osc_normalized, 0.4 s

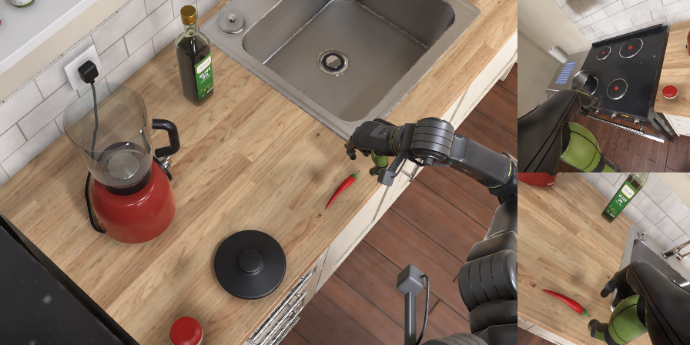R 185 -543 111, 0 1 -100, 69 -72 -1, 22, tips 15 21 124, 15 73 126, 6 43 74, -10 40 66, -21 39 60. L 357 -51 447, 0 0 -100, -100 0 0, 96, tips 15 12 123, 21 -106 124, 4 -106 125, -13 -107 122, -28 -104 102. Camera 458 67 1287, -4 -45 -89, -100 7 1

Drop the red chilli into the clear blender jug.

[0.031, -0.011, -0.108, 0.000, 0.000, 0.000, 0.55, 0.000, 0.000, 0.000, 0.000, 0.000, 0.000, 0.000, 0.000, 0.000, 0.000, 0.000, 0.000, 0.000, 0.000, 0.000, 0.000, 0.000, 0.000, 0.000, 0.000, 0.000, -1.00, 0.000, 0.000, 0.000, 0.000, 0.000, 0.000, 0.000, 0.000, 0.000, 0.000, 0.000, 0.000, 0.000, 0.000, 0.000]
